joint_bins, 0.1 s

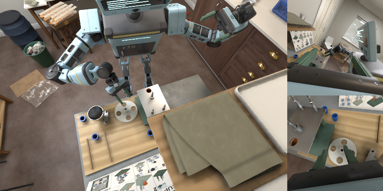R joints 91 49 -64 134 -124 78 42, 465 -122 146, 48 36 -80, 61 -79 1, 52. L joints 49 64 36 119 -40 75 -2, 340 325 474, 31 -95 -7, -90 -31 31, 110. Torso joints 398. Base. Camera 849 -69 900, -46 7 -89, 17 99 0

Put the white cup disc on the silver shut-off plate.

120 132 125 127 115 120 131 122 128 128 128 128 128 128 128 255 128 128 128 128
